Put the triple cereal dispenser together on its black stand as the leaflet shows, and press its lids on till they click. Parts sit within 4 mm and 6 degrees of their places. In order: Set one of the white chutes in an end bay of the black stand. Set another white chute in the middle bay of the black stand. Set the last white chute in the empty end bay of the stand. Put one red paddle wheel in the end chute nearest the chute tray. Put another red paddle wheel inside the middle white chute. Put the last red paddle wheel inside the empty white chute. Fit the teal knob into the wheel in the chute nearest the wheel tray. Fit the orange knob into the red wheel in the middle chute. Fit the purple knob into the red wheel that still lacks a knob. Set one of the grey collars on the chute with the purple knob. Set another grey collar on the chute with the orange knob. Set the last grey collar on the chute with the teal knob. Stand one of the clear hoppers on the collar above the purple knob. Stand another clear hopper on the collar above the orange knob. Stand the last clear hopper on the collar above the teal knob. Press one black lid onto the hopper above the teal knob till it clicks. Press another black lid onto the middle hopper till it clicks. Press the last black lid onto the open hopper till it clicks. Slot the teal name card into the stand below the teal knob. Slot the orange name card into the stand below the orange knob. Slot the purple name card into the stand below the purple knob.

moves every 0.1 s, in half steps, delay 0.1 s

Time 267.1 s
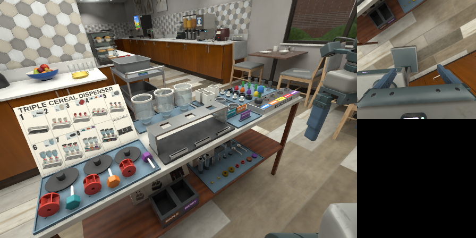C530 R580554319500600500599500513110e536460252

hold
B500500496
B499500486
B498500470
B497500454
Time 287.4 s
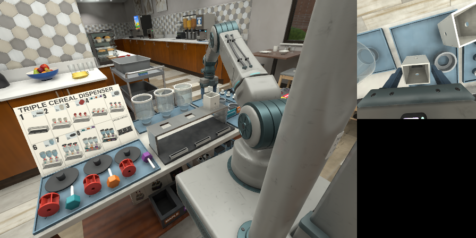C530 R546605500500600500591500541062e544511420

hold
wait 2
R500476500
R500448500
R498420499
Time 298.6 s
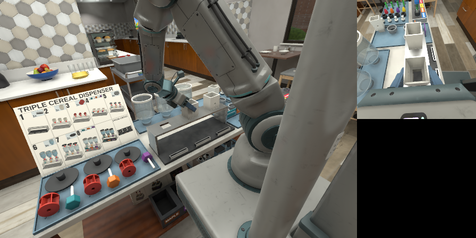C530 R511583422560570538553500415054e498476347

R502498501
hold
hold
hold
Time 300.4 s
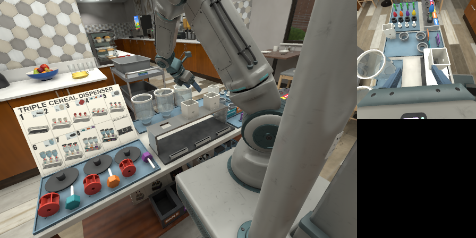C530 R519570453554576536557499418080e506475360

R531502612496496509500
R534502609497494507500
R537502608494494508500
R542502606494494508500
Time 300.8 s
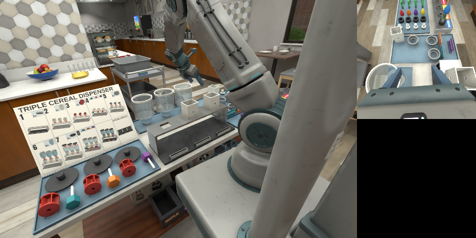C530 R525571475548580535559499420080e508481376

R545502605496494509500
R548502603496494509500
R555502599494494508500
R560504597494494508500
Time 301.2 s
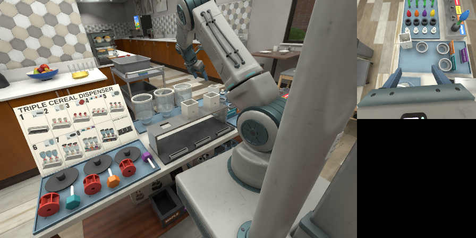C530 R535571496542584533562499422080e515488393

R563504594493494510500
R567506591495494511500
R569514590494494508500
R567526585494494508500
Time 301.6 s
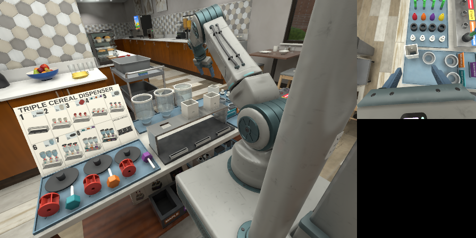C530 R548572515536588530565500424080e527500409

R559544574494494508500
R551556562497496507500
R535572544
R522578529499498502500
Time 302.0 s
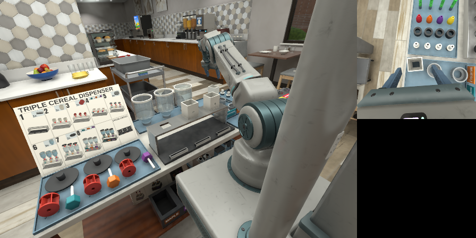C530 R559581529531591528567500426080e540521424

R509566515
R502546505
R500522500502500501500
R498508499
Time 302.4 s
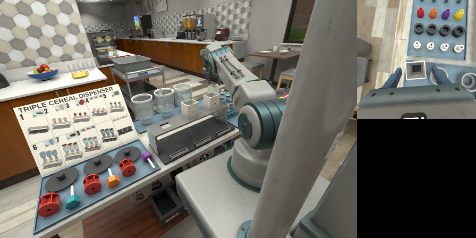C530 R561593532530591527568500427080e544534428

hold
R500500500
hold
hold
hold
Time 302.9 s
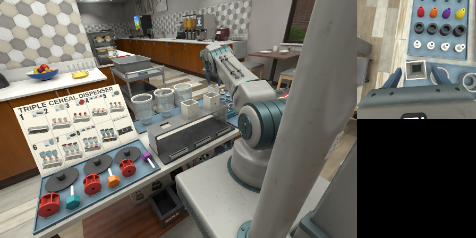C530 R561593532530591528568500427080e543533428

R498512504
R499524506
R499540506
R501546503
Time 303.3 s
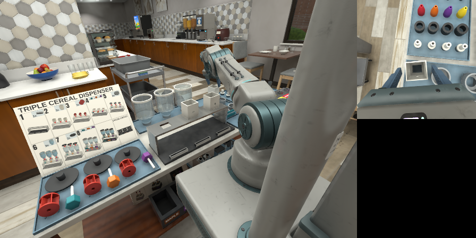C530 R561597532530591528568500427080e544536428

R500540500
R500530500
R500514500
R500506500
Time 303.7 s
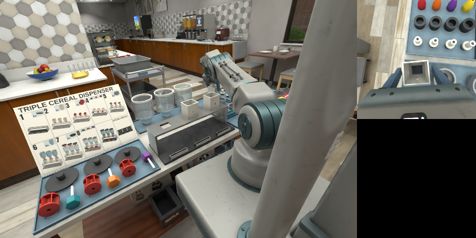C530 R561604533530591528568500427080e544540429

hold
R500500500500500500473
hold
hold
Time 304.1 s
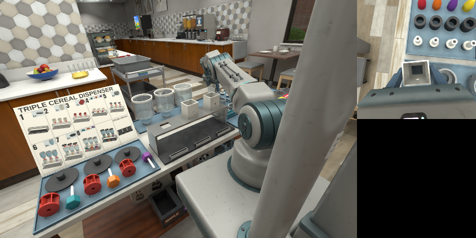C530 R561604533530591528568500427061e544540429

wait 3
R500474500
R498448499
R499420497500498500500
R496412494
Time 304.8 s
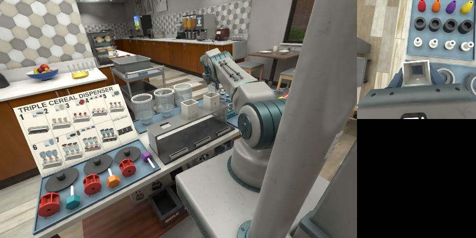C530 R561600533530591528568500427061e544538429

R495406491500496500500
R491406485500496500500
R487406479500494500500
R482410472500492500500
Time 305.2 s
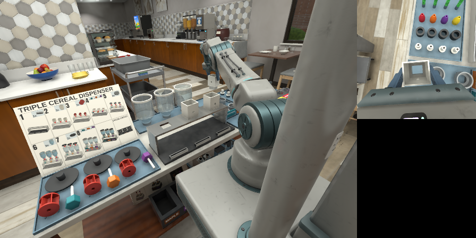C530 R560582531529591529570500429061e543527426

R476414465500488500500
R469416456500486500500
R462422442498482499500
R454430427498478499500
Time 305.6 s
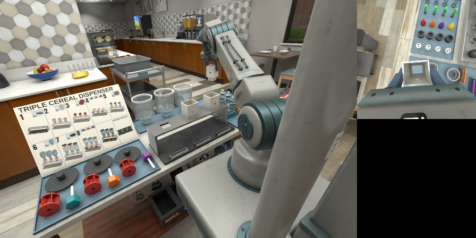C530 R556564524527591531575501434061e540509418

R446444415500474500500
R440458408500472500500
R438476404500470500500
R438488402498470499500
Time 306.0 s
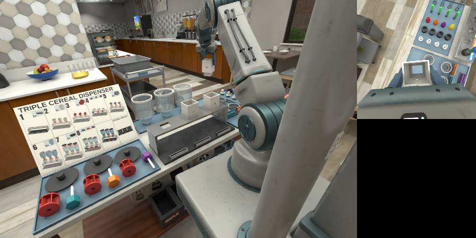C530 R545553508521591535585500448061e536487401

R439494401498470499500
R437496400497470501500
R435498401497468501500
R437500400499470502500
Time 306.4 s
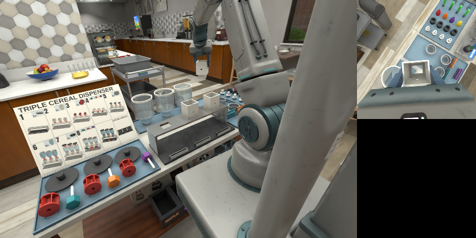C530 R533551488513591539595500467061e536473382

R437500400500470500500
R437498400500470500500
R437498400498468499500
R437500400497468501500
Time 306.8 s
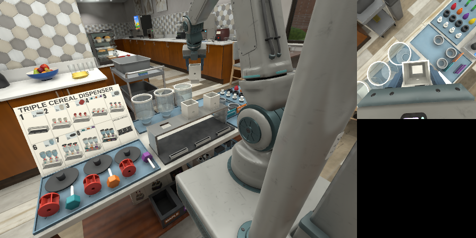C530 R520551468505591541599500489061e539465366

R437500400497470501500
R437498400500470500500
R435498399500470500500
R438500398498468499500
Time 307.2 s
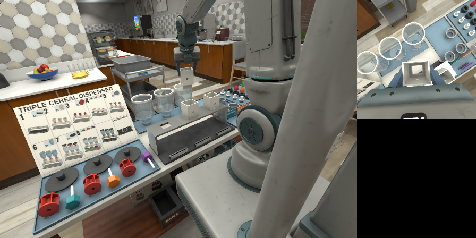C530 R507551448496591540599500510061e543461352

R437504400497468501500
R437510400497470501500
R437516400498470499500
R441524401500470500500
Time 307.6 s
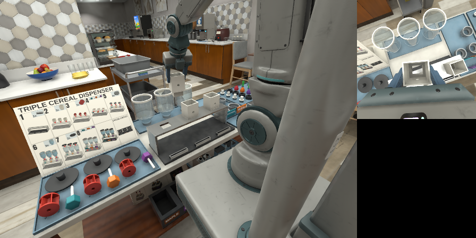C530 R494552428487592538595501532061e547459341

R447536413500474500500
R455550425497478501500
R465564445497484501500
R478574462500488500500
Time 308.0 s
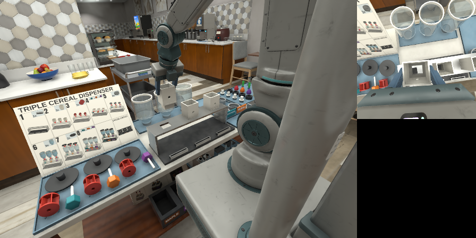C530 R483559410481592535587500548061e548459338

R489566480500494500500
R495548491
R500524500
hold
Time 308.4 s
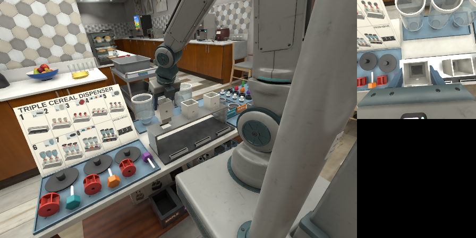C530 R480572405479592533585500553061e543460343

hold
R500498500
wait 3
R500508500
R500516500501498498500
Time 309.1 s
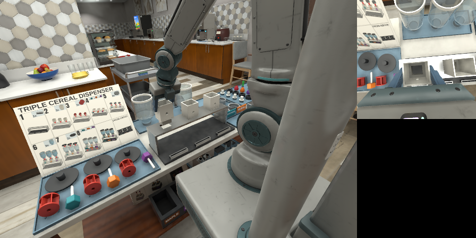C530 R480573405479592533585500553061e542460344

R502526501
R502528501
R502530501
R500528500
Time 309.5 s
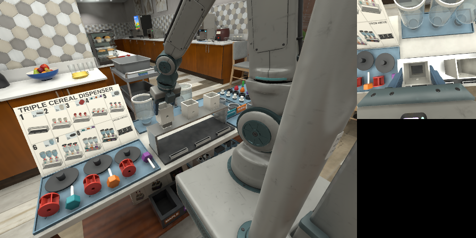C530 R480577405479592534584500554061e539461346

R500526500
R500522500
hold
R501504498
